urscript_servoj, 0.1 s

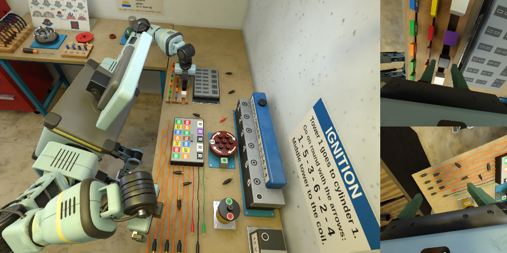R joints 20 132 40 91 132 -105 27, 440 -373 268, 0 0 -100, 0 100 0, 110. L joints 25 108 22 119 111 -90 -47, 404 414 66, 0 0 -100, 99 14 0, 38. Torso joints 270. Base. Camera 543 -495 912, -5 58 -81, 98 17 6
servoj([0.3576, 2.3070, 0.6938, 1.5852, 2.3108, -1.8242, 0.4720]) # right
rq_move(0) # right
servoj([0.4322, 1.8892, 0.3784, 2.0829, 1.9309, -1.5715, -0.8256]) # left
rq_move(166) # left
set_torso([0.270])
set_base([0.000, 0.000, 0.0000])

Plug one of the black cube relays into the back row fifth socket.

servoj([0.4117, 1.8674, 0.3556, 2.1052, 1.8896, -1.5396, -0.8137]) # left
